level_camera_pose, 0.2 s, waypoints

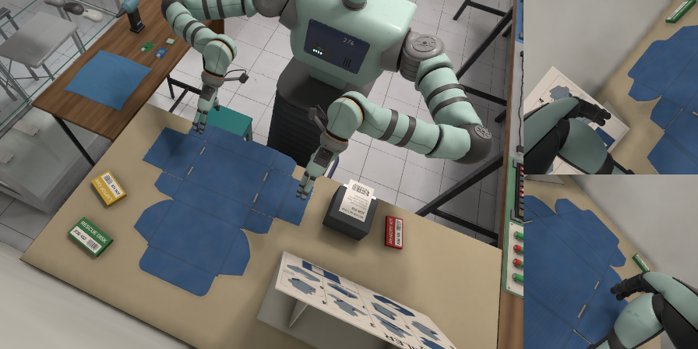R -92 795 603, 0 100 0, -47 0 -88, 81, tips 13 -10 103, 18 89 104, 3 90 105. L 182 716 368, 0 100 0, 47 0 88, 81, tips 13 10 103, 18 -89 104, 3 -90 105. Base. Camera 905, 8 88 47, 100 -9 0
R477699401500600500453500412081t500500500i500500500m500500500 L546679342500600500547500588081t500500500i500500500m500500500 B500500500

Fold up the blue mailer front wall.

L546679342500600500547500588079i498500500m500522496
